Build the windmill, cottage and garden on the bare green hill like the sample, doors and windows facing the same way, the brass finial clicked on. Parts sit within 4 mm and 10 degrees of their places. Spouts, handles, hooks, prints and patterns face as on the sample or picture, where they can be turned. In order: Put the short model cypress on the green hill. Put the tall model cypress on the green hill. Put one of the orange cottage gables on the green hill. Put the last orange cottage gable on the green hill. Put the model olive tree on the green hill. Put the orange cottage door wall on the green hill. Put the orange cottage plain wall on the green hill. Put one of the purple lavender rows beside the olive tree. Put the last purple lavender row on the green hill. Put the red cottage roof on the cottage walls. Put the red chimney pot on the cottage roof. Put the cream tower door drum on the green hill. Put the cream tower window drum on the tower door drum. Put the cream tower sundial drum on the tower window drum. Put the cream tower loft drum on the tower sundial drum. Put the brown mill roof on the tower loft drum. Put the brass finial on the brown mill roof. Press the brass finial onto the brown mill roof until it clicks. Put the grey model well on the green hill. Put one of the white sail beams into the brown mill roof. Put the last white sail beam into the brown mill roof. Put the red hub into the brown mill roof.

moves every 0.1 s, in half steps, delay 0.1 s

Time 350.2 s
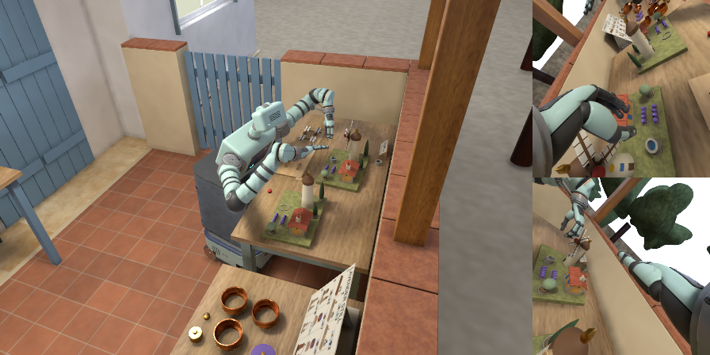C537 R542739592542588522578452541032t560574571i522613590m504623592e455759551 L571757675500600500483500598024t513479604i520443606m505443605e563742765

Rt451436519i499485508m501478506
Rt462460504
hold
Rt491493498
R497498500497500503500t495500500i500497501m500497500
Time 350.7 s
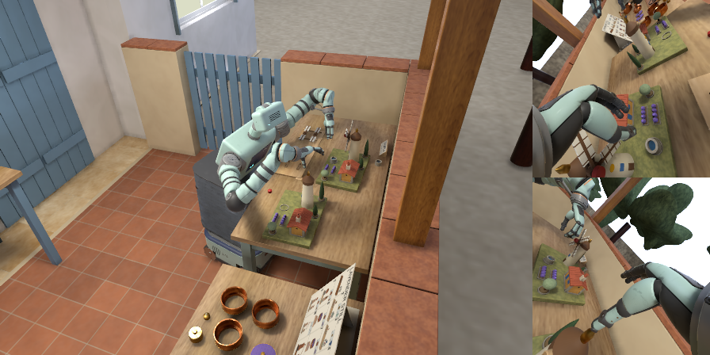C537 R542739592542588522578453541081t518492604i520590604m505590605e455759551 L571757675500600500483500598024t513479604i520443606m505443605e563742765

R496498499495500506500
R494498500495500509500t499504501i500495501m500495500
R494498498495500509500t500504501i500495501m500497501
R494500498495500509500t500502500i500497500m500497500
R494500498494500510500t500502500m500499500
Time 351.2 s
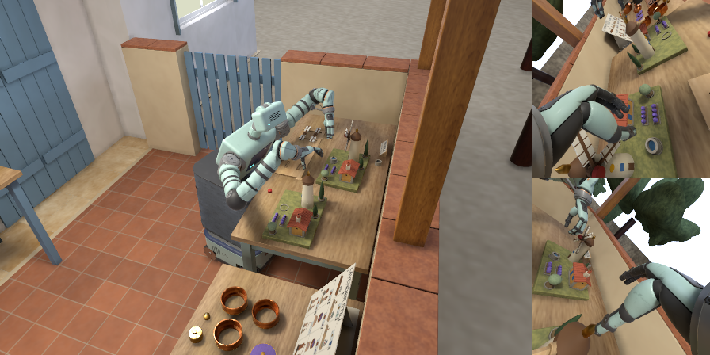C537 R541740592536591519581459542079t513494604i520584605m505586605e456757552 L571757675500600500483500598024t513479604i520443606m505443605e563742765

R494500498495500512500t500505501i500498500m500497500
R496500499495500512500t499502500i500498500
R496500499494500510500t499504500i500494500m500495500
R494500498495500509500m500495500
R494500498495500509500t500503500i500495500m500495500
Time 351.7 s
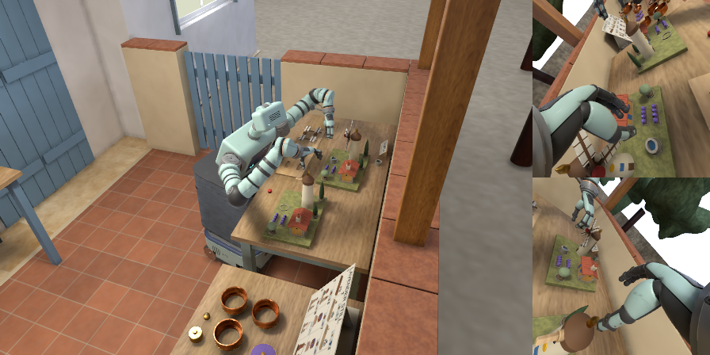C537 R540741591527595514584470544071t513498605i520580605m505582605e457753553 L571757675500600500483500598024t513479604i520443606m505443605e563742765

R494500498494500510500t500504500i500496500m500495500
R494500498494500510500i500495500m500495500
R494500498494500510500t500504500m500495500
R496500499494500510500t500504500i500495500m500495500
R494502500494500510500m500495500
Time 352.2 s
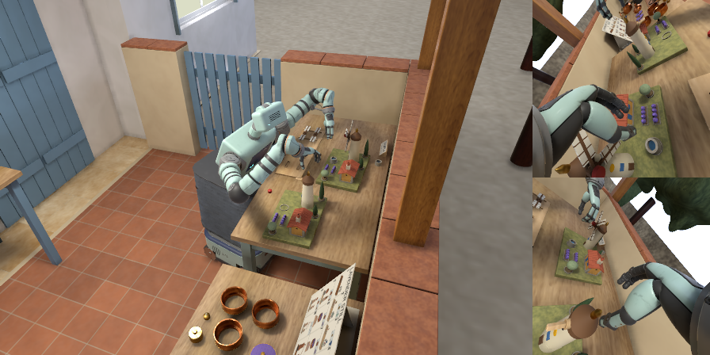C537 R538742590517598509587481546058t513503605i520573605m505574605e459749554 L571757675500600500483500598024t513479604i520443606m505443605e563742765

R494502498494500510500t500503500i500495500m500495500
R494502498495500512500t500504500m500496500
R494502498495500512500i500495500m500495500
R494504498494500510500t500504500
R496504499495500509500t500504500i500496500m500495500
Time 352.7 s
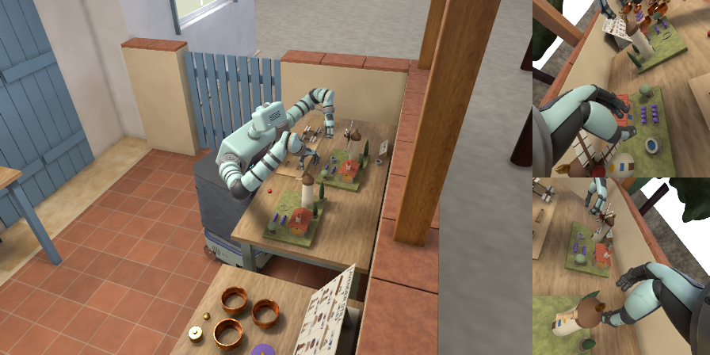C537 R537743589506600503588493547047t513508605i520567605m505567605e461746555 L571757675500600500483500598024t513479604i520443606m505443605e563742765

R496506499498500506500t500504500
R496506499497500503500t500504500i500495500m500495500
R496506499497500503500t500504500
R497508500t500505500i500495500m500496500
R499514501t500505500m500497500
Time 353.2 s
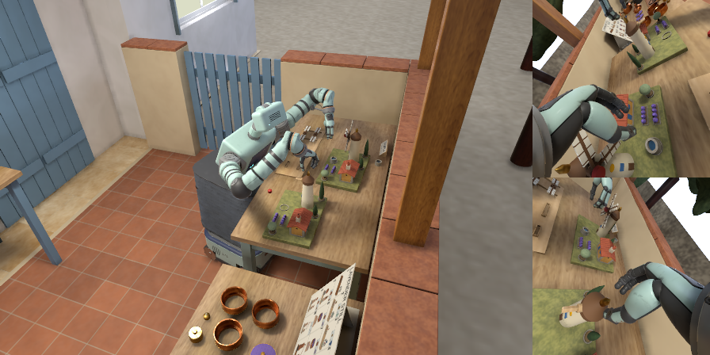C537 R536745588500600500588500547035t513513605i520560605m505561605e461745556 L571757675500600500483500598024t513479604i520443606m505443605e563742765

R497518500t500505500i500497500m500497500
R497518500t500505500
R497518500t500502500
R497518500t500506498i500497499m500497499
R497512503t500502500i500499500m500499500
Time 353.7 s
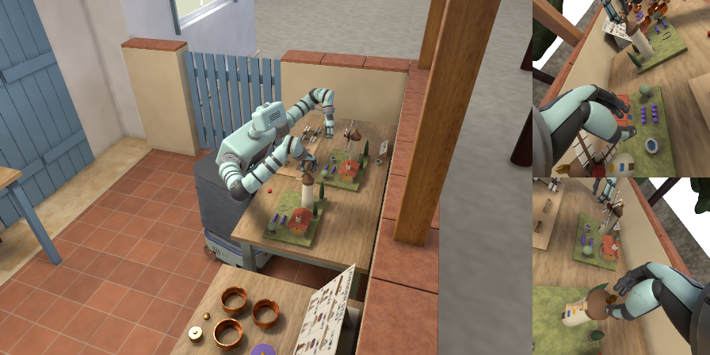C537 R536751588500600500588500547025t513520605i520556605m505557605e460748554 L571757675500600500483500598024t513479604i520443606m505443605e563742765

R499504501t500505499i500498500m500498499
Rt501508499i500497500m500497499
Rt500500501i500501500m500501500
Rt500497501
hold
